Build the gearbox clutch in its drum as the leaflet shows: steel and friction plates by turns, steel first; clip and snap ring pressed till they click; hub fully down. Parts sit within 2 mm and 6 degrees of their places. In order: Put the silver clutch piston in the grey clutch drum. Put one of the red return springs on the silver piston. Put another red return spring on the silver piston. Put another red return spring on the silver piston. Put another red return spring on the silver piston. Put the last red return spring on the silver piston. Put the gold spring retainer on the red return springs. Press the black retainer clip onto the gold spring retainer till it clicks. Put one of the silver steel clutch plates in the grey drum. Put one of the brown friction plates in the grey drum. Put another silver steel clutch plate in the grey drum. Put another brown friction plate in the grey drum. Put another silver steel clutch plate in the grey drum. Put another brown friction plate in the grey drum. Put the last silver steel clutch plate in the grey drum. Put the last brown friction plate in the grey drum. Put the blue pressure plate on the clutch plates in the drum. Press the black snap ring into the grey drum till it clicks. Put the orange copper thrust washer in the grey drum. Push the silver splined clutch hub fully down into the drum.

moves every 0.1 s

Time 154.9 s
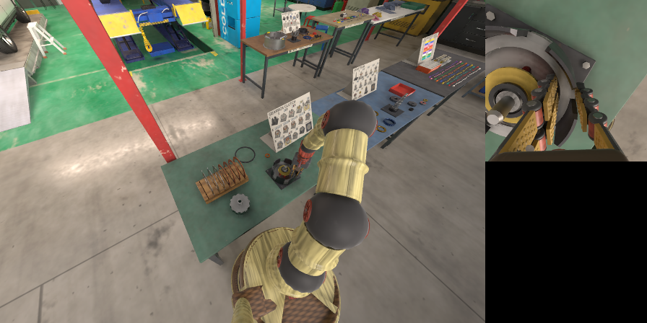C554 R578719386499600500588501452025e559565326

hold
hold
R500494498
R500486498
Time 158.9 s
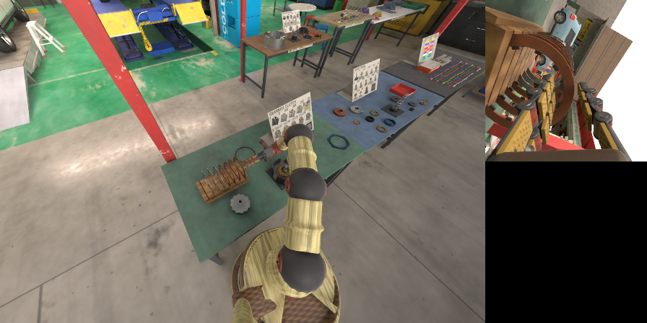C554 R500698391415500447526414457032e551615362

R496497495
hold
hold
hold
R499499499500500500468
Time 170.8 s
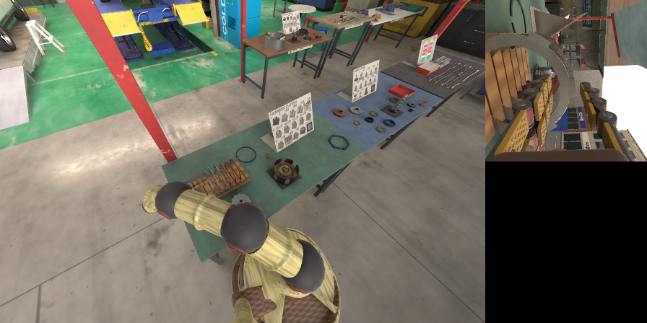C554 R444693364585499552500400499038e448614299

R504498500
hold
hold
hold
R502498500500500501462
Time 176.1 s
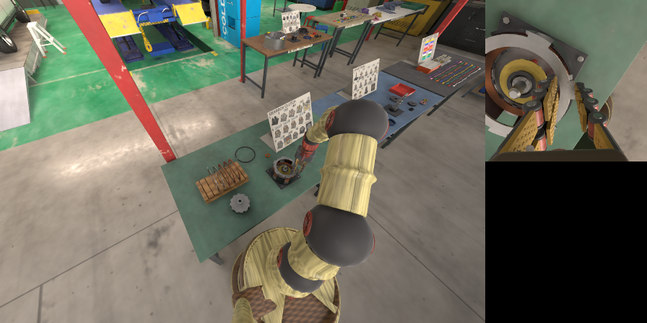C554 R579704386500600500588500452022e557559318

R500498499501500501500
hold
R499500499
R498504499
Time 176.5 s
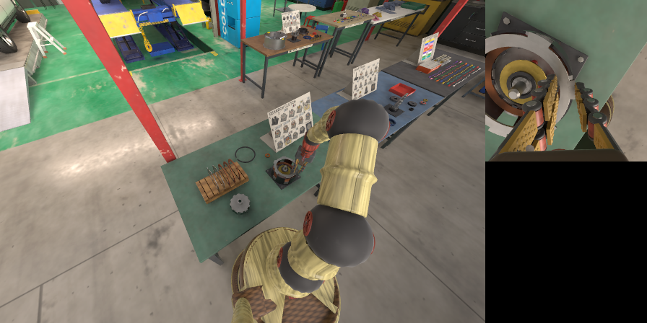C554 R579705386500600500588500452022e557559318

R498509499500499500500
R499513499
R500516499501499500500
R500517499
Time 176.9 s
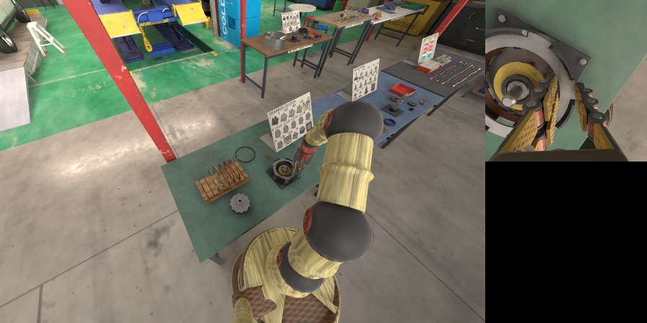C554 R579711386500600500588500453023e558562321

R499515499
R499511498
R499506498
hold
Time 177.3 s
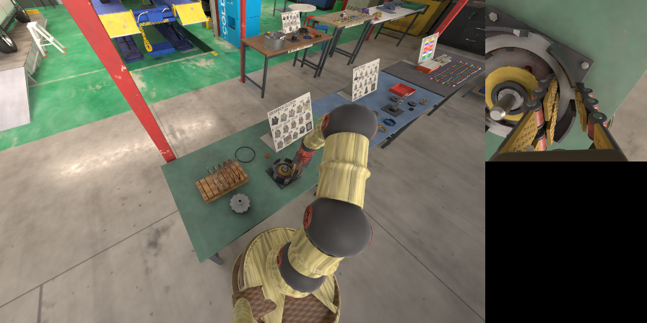C554 R579717386500600500589500454022e559566323

hold
hold
hold
R498498498
R497498498
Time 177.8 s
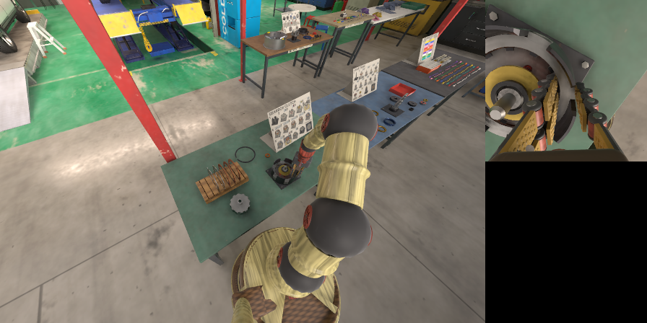C554 R579717386500600501589500454022e559566323

R497498498
hold
hold
R498499498500500500515
R498499498500500500506
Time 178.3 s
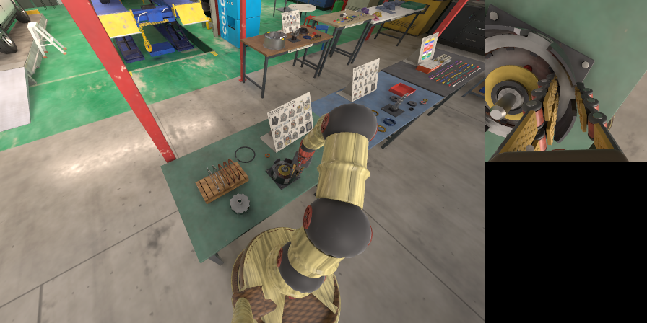C554 R578717386500600501589500454022e558565323

hold
hold
hold
hold
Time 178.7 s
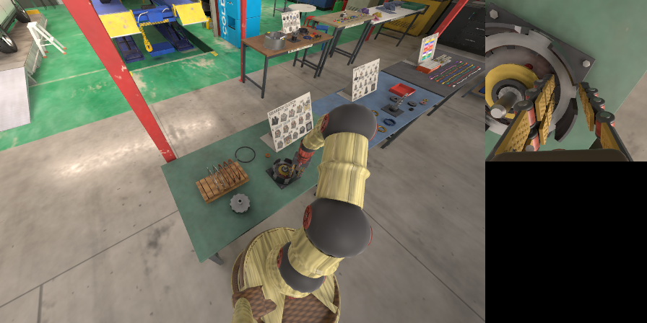C554 R578717386500600501589500454033e558566323

hold
hold
R499494499
R499486499
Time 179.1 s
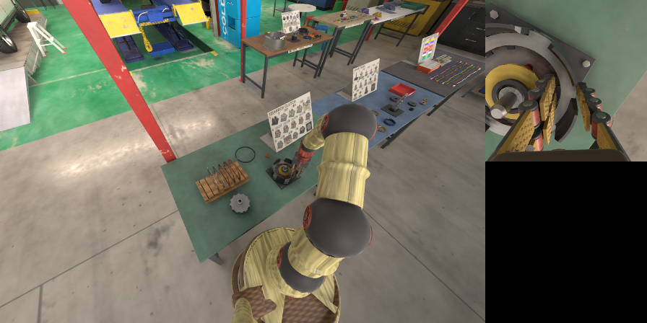C554 R578716386500600501589500454029e558565323

R499476499
R500467498
R493463500498505504500
R481464502493513510500
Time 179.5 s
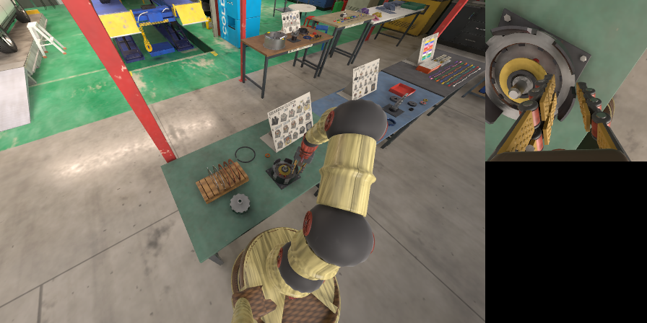C554 R577704386498600500587502451029e557559318

R470472504490519514500
R463483506488522515500
R461493505486522515500
R462497504485521515500
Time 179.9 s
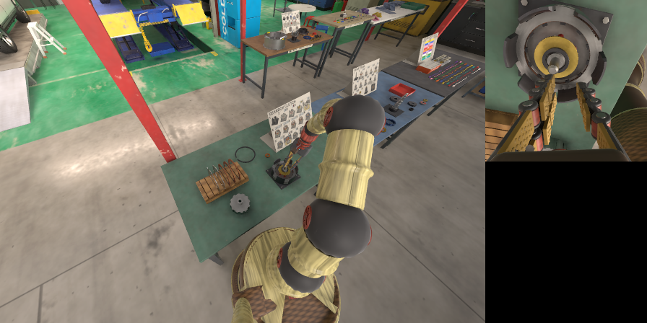C554 R563696389477596488568507427029e557560322

R464499504484521514500
R466499503483520513500
R466498503482520513500
R466499503481519512500
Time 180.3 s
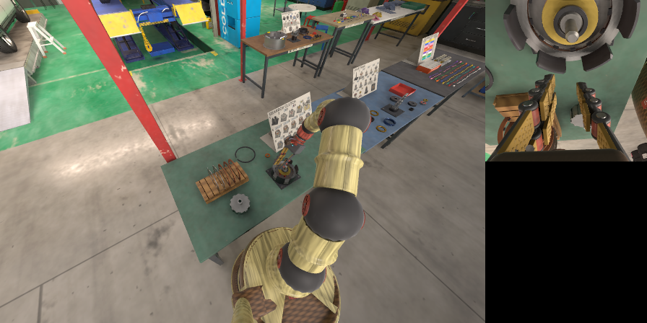C554 R549696390454585475544498410029e559567332

R467499504480518512500
R467499503479517511500
R467499503477516510500
R467498503476515510500
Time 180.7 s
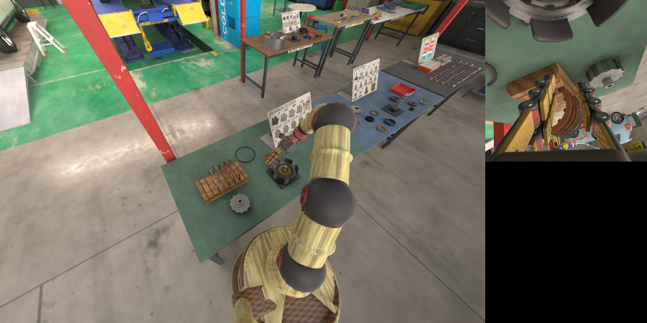C554 R535696392435568465523474406029e560578341

R466499504476514509500
R466499504475513509500
R464499502474512508500
R462499501473511508500
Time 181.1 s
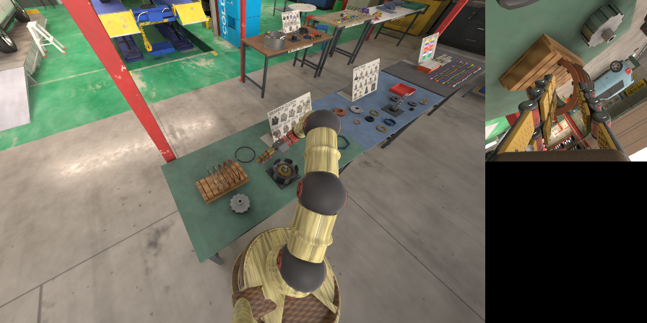C554 R521695394421545458511443418029e559590350

R461498498474509508500
R463499495476507507500
R467498492480505506500
R473499488484503504500
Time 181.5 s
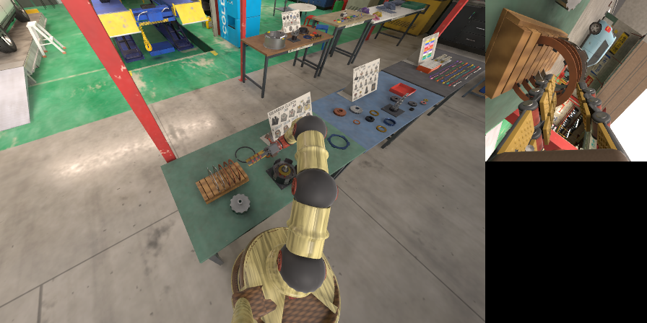C554 R507695393414522455511420441029e555600356

R482499489489502503500
R492498494
R498498497
hold
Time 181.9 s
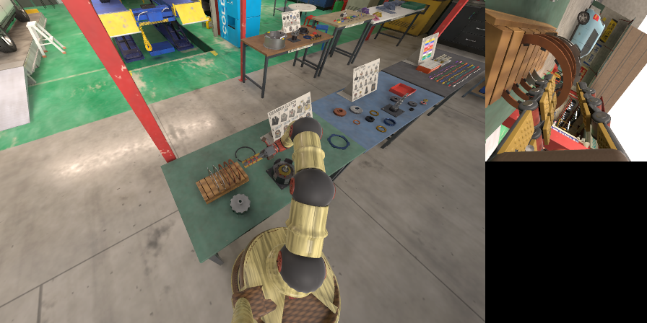C554 R502695391412515454512415449029e553602357

hold
R491502496498498503503
R483504492495496507500
R478506489494495509500
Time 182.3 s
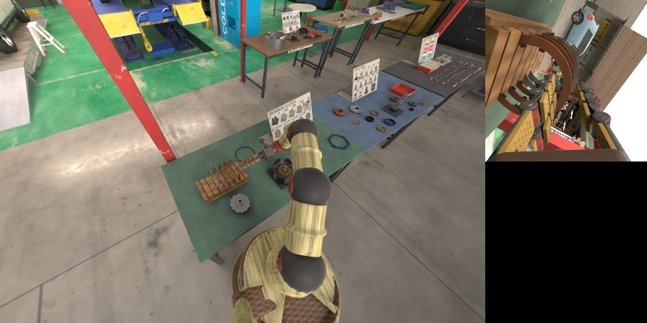C554 R499696390413509451518414452029e551607359

R479504489495495508500
R483501489497497505500
R488499491
R494498494
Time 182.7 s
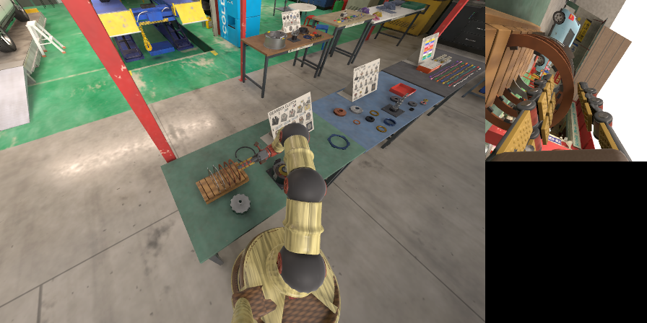C554 R492697385415500447527414457032e546612361

hold
hold
hold
hold
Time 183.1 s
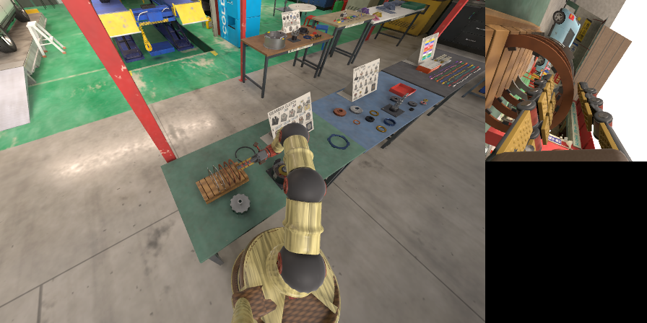C554 R491697386415500447527414457032e546612361

R500499498500500501468
hold
hold
hold
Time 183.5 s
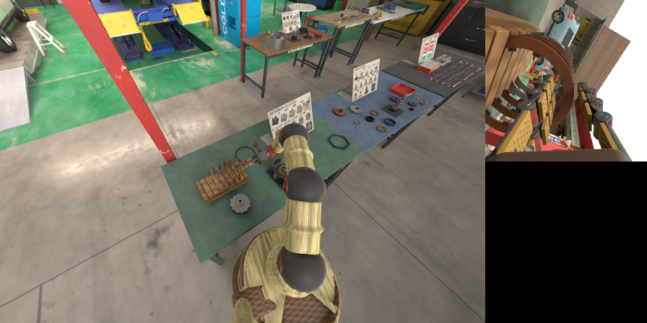C554 R491697385415499447528414457032e546612361

hold
hold
hold
hold
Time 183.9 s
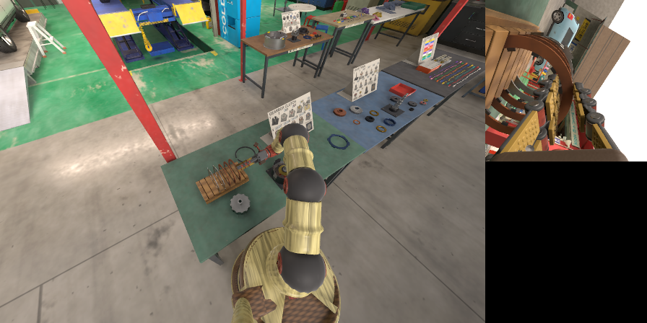C554 R491697386415499447528414457019e546612361

R499490499
R499480499
R499469499
R503465498502500500500
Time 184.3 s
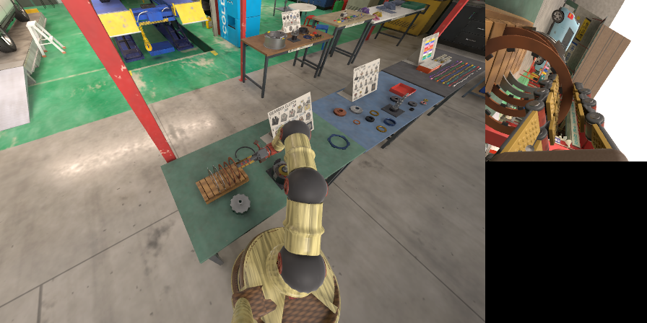C554 R491691385415499447527414457018e546606359

R521471499512499498500
R539481499522499495500
R548492499528497494500
R546499499530495493500
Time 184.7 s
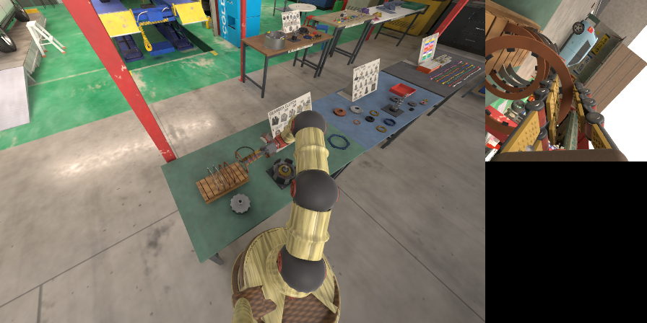C554 R505682385416518449523427436018e553591352

R542503499530493493500
R539504499529492492500
R537504499529490491500
R537504499529489491500
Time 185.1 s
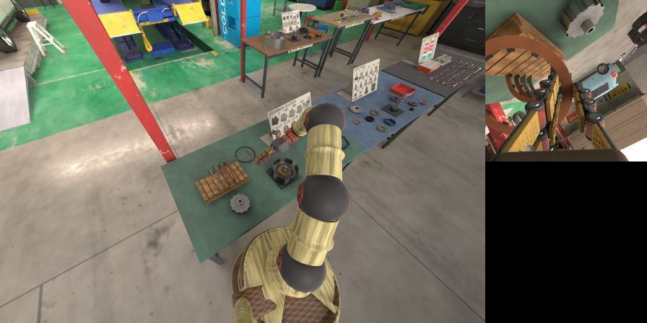C554 R521684385425548455525456413018e557578343

R537504500528487491500
R536505499527486490500
R535504500526485489500
R536504500525484489500
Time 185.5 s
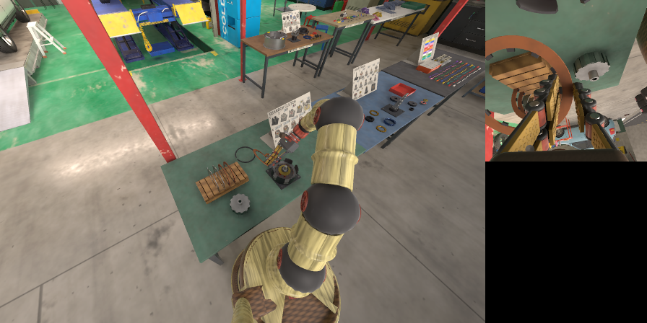C554 R537687386440573466538488408018e558567333

R536504500523482488500
R537504500522481487500
R538504500521481486500
R539506499520480486500
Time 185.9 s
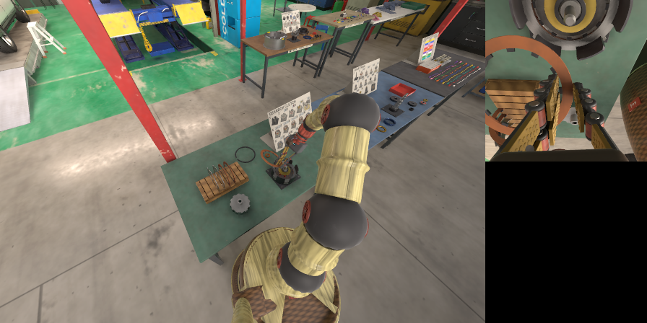C554 R552689386462590480560507420018e557559323

R541507500519480485500
R543510500518480484500
R544515500516480484500
R540521499513482485500
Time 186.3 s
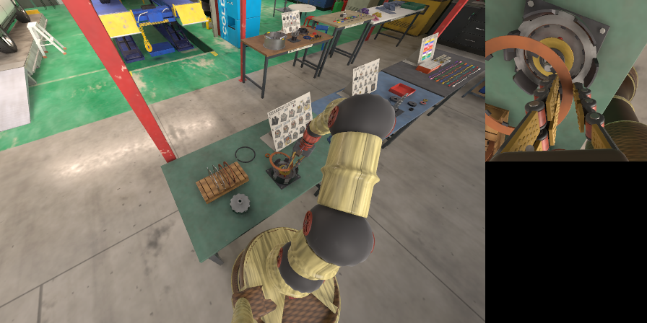C554 R571694387486599496582510443018e556555316

R527524500508489490500
R512524499503495495500
R503516499
hold
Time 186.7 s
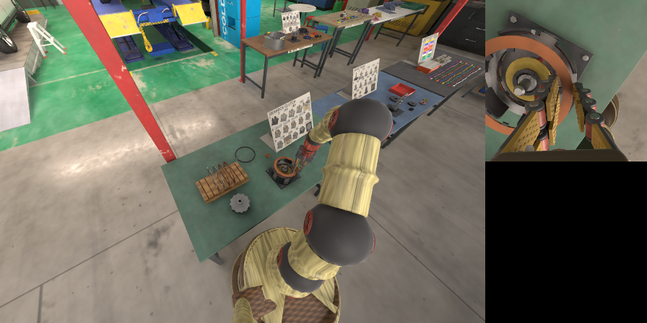C554 R578704386495600502588505453018e558558317

hold
hold
hold
hold
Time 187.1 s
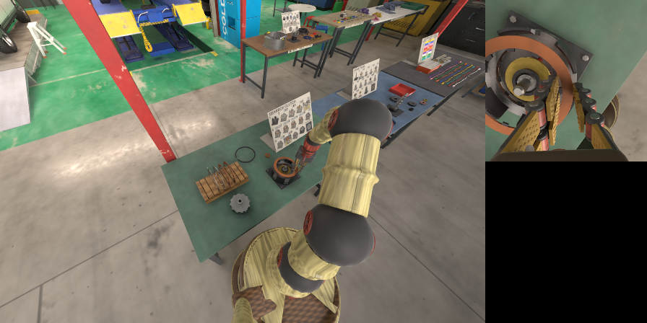C554 R578704387495600502588505453018e558558317

R500499500
R500498500
Re500507500
hold
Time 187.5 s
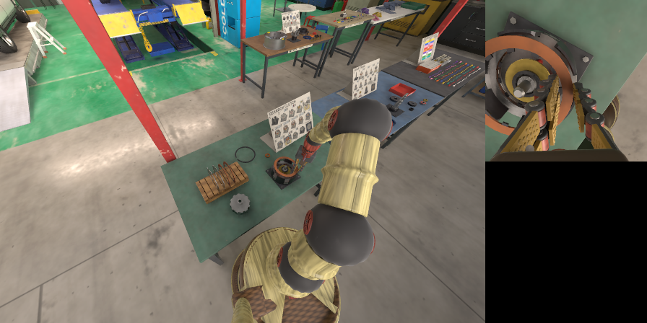C554 R578704387495600502588505453018e558559317

hold
R499498499
R499502499500501499500
R498508499498501496500
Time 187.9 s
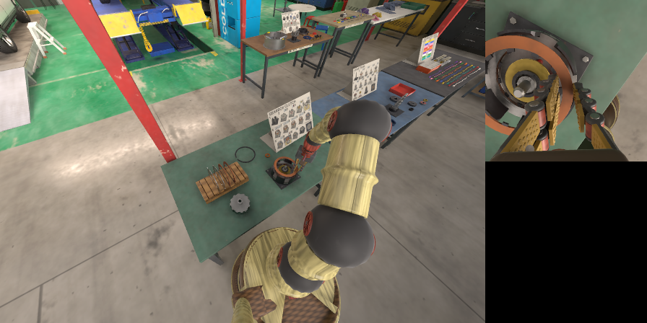C554 R578705387496600502588505452018e558559317

R498514498498501495500
R498519499499500497500
R499520498
R500516498
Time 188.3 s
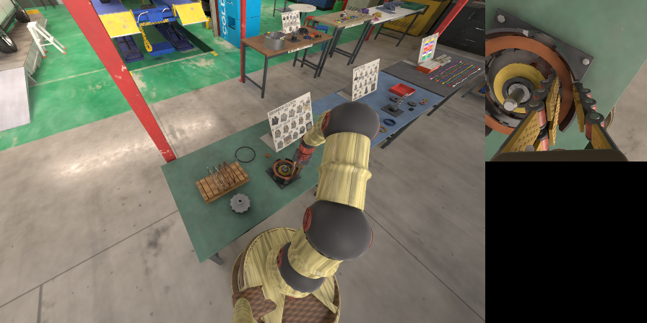C554 R578713387500600499588499452018e558564322

R500510498
hold
hold
hold
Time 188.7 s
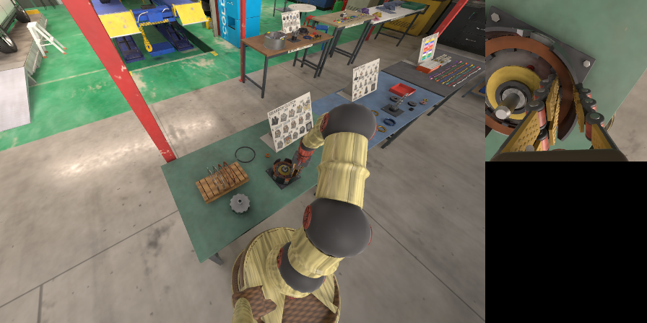C554 R578716386500600500588500452018e558565323

hold
R499499499500500500515
R499498499500500500505
hold
